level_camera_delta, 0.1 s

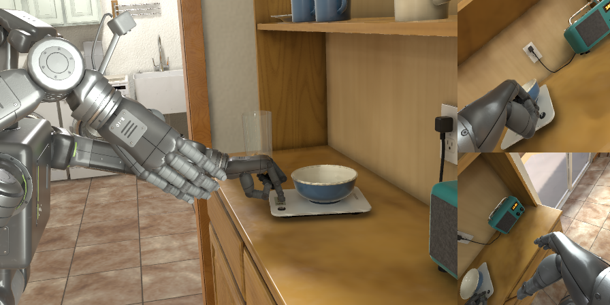R -65 186 742, 46 53 72, 58 43 -69, 96, tips 15 -12 123, 21 106 124, 4 106 125, -13 107 122, -28 104 102. L 86 392 1122, 57 82 -2, -82 57 3, 0, tips 24 -44 80, 17 -49 125, 6 -44 75, -10 -40 66, -23 -39 60. Camera 438, -2 24 97, 100 7 0

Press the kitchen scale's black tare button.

R500500500500500500500 L500509500t499501500i499502499m500500500r500500501l500500500
